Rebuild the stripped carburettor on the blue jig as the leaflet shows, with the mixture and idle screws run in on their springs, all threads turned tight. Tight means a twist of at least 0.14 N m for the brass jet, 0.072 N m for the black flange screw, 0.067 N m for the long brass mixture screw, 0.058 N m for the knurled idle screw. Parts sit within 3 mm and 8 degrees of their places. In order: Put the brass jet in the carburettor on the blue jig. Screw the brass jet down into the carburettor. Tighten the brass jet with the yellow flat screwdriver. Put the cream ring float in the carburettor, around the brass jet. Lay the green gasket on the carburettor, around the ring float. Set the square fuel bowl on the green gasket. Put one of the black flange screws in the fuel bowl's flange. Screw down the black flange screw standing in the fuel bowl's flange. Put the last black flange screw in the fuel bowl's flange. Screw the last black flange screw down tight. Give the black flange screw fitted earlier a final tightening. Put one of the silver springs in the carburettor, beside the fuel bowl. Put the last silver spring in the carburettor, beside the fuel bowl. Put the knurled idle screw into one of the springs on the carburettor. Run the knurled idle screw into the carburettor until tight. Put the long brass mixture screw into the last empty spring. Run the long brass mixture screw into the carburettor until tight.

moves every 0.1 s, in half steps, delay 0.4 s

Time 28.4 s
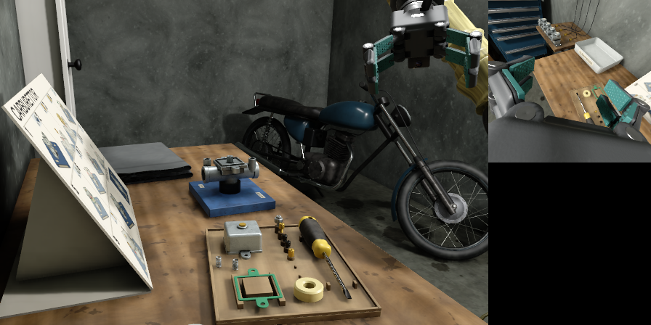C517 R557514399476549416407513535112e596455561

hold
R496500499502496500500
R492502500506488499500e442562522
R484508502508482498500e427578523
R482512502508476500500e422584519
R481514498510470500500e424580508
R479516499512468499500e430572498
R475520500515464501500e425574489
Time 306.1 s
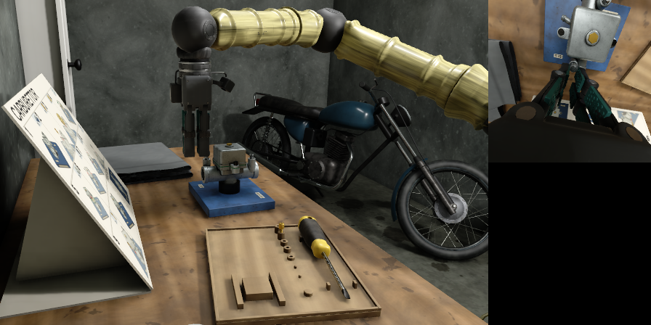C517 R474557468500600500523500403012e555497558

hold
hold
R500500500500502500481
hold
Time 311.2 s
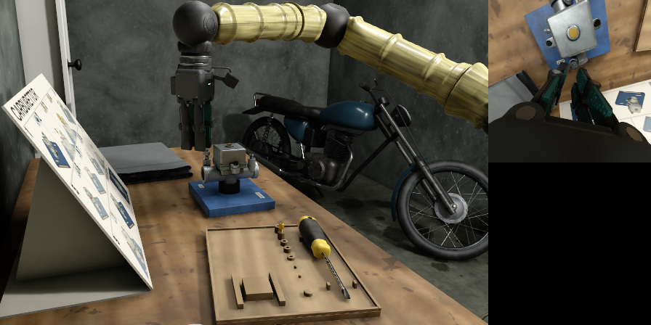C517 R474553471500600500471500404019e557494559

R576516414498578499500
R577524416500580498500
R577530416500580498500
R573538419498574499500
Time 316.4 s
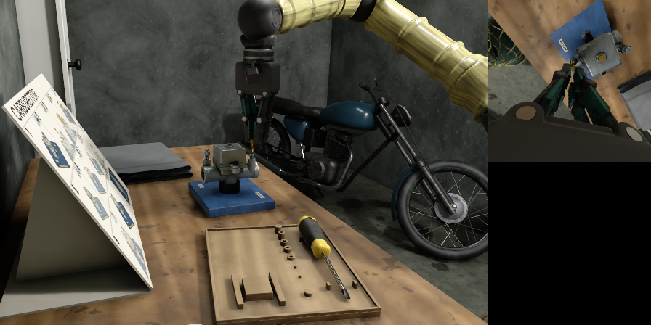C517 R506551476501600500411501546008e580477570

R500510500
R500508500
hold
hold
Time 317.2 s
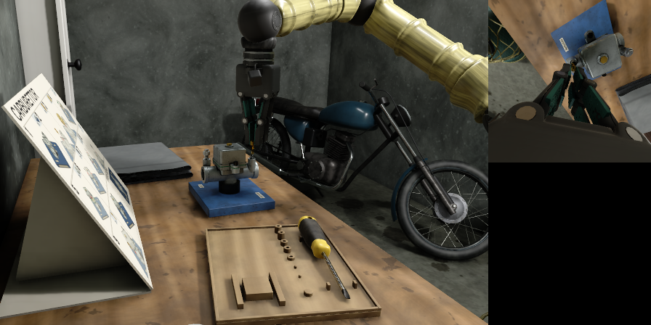C517 R506552476500600499409501540008e579479571

hold
hold
R500500500
R500500500500498500500
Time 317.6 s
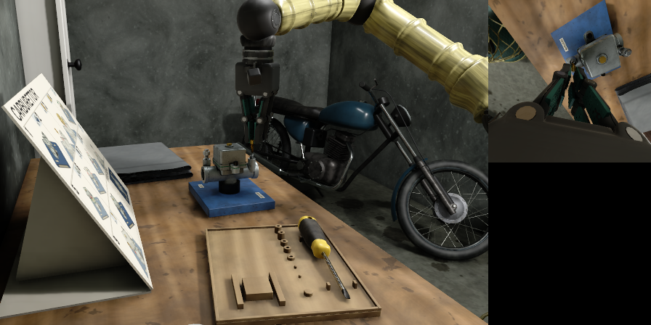C517 R506551476501600500409501540008e580479571

R500504500
R500508500
R502510500
R502508500
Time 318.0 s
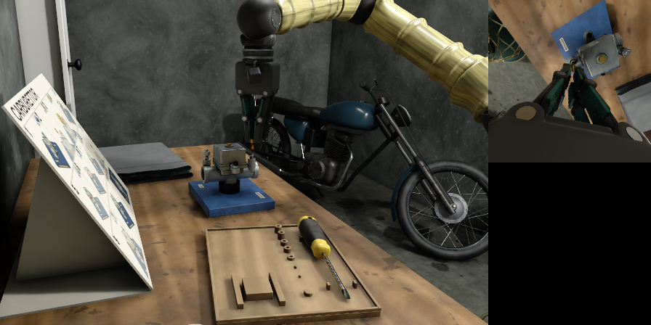C517 R506551476501600500408501540008e580478571

R500508500
hold
hold
R500498498
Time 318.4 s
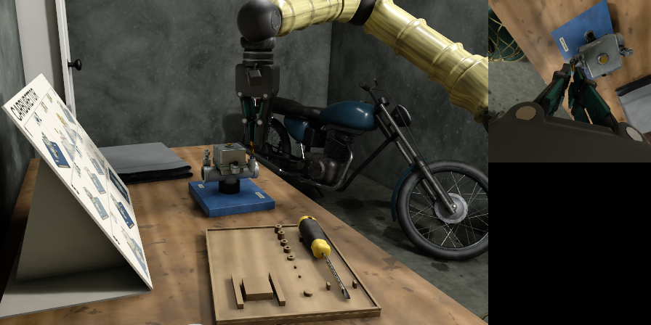C517 R506552477501600499408501540008e579479571

R500492498
R500490498
hold
hold
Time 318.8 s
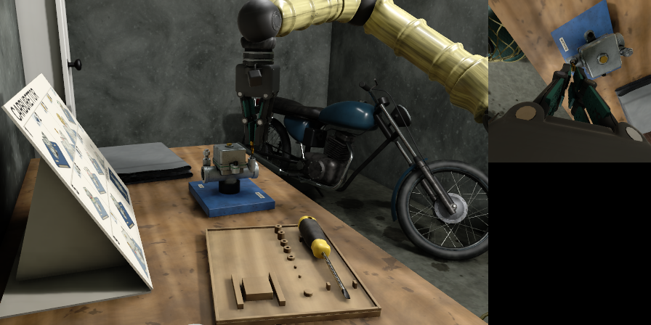C517 R506552477500600499408501540008e580479571

hold
hold
R500500500
R500504500500500502500
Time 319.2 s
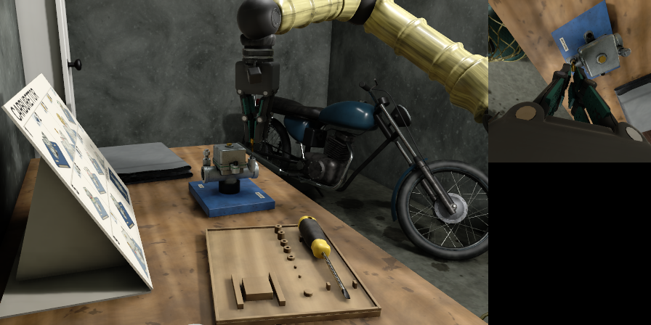C517 R506551477501600500408501540008e580479571

R500508500
R502510500
R501510498
hold
R500508498
hold
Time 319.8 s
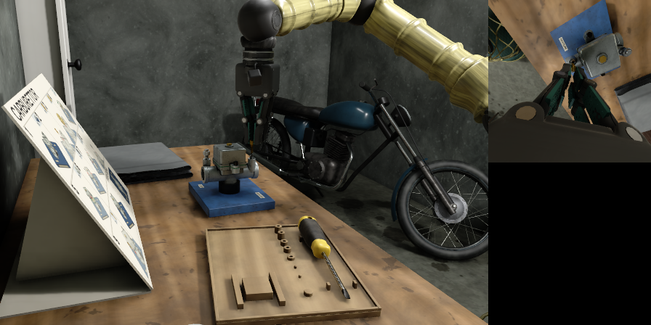C517 R505552477500600500408500540008e580479571

hold
R500500498
R501492498
R501490498
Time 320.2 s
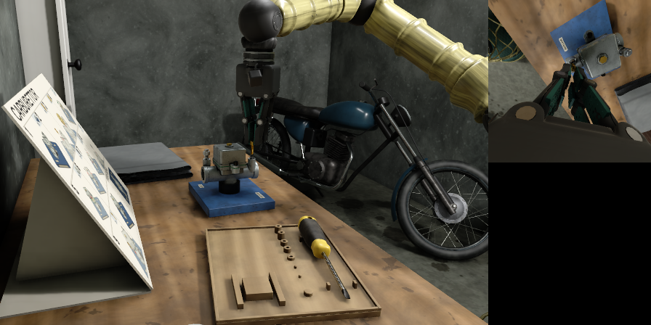C517 R506552477499600500408500540008e580479571

hold
hold
hold
hold
hold
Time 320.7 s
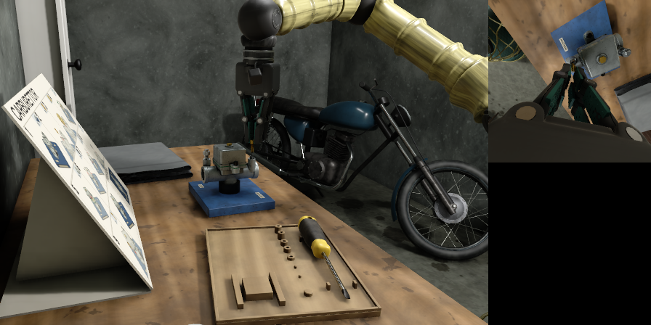C517 R506552476500600500408500540008e580478571

R502500500
R502504500500500498500
R500508500
R500512500
R500510498
hold
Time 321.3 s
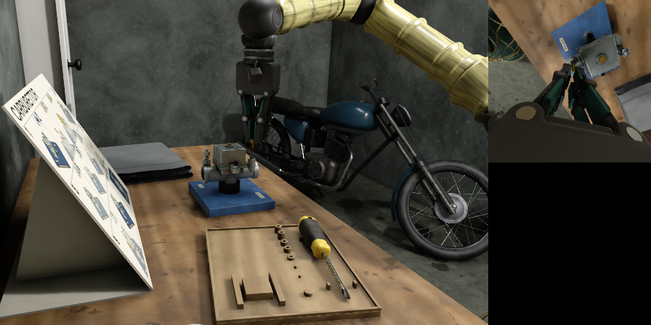C517 R506551476500600500408500540008e580478571

hold
R500500500
R498492500
hold
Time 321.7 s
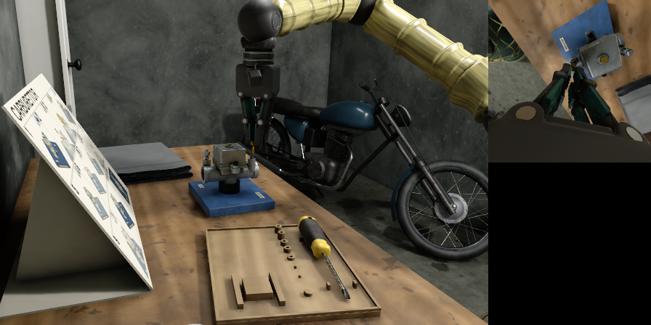C517 R506552477500600499408501540008e580479571

R500494498
hold
hold
R502500500
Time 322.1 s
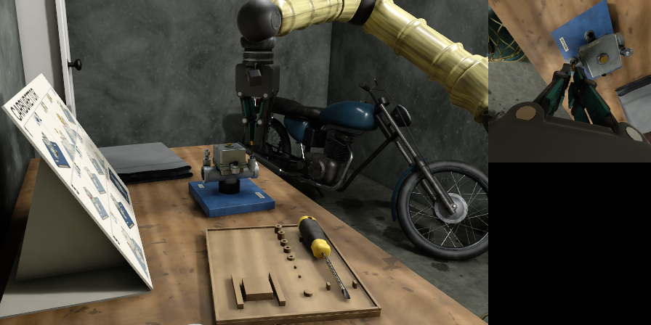C517 R506552477501600499408501540008e580479571

hold
R502502501
R502506500
R500510500
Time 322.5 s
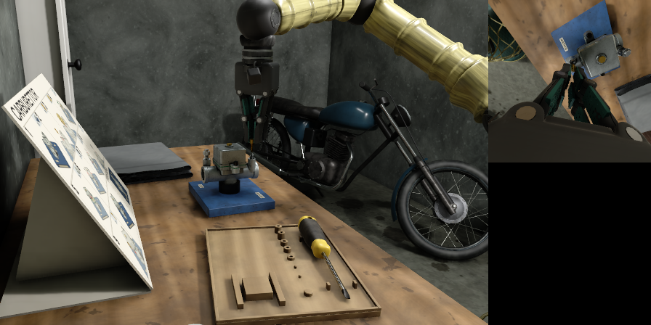C517 R505551477501600500408501540008e580479571

R500510498
hold
hold
R500498498
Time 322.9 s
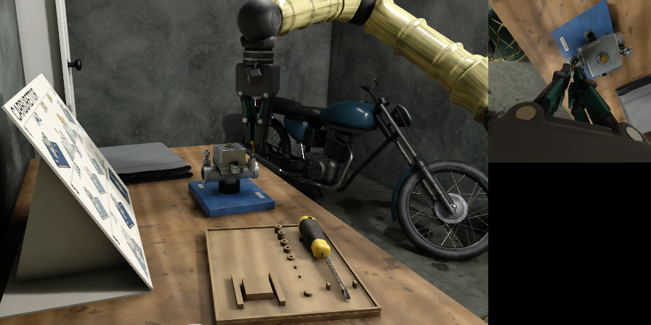C517 R506552477501600500408501540008e580479571

R500490498
R500490498
hold
hold
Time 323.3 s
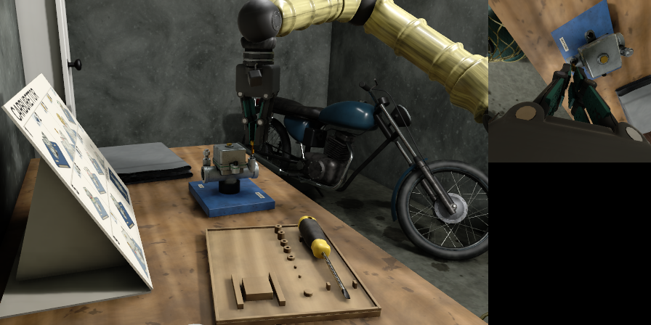C517 R506552477501600499408501540008e580479571

hold
hold
R500500498500500502500
R500504498
R500508498
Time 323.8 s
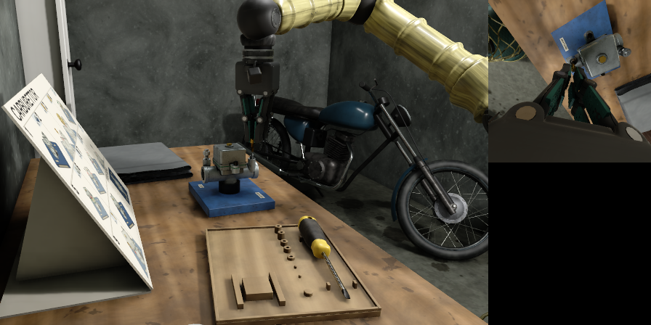C517 R506551477501600500408501540008e580478571

R500510498
R500510498
hold
hold
R500498500
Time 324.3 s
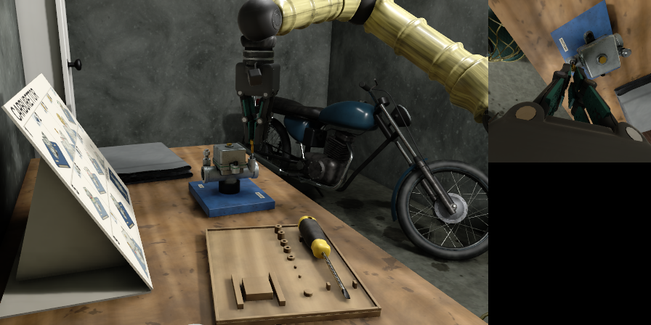C517 R506552476500600500408500540008e580479571

R500492502
R500490500
hold
hold
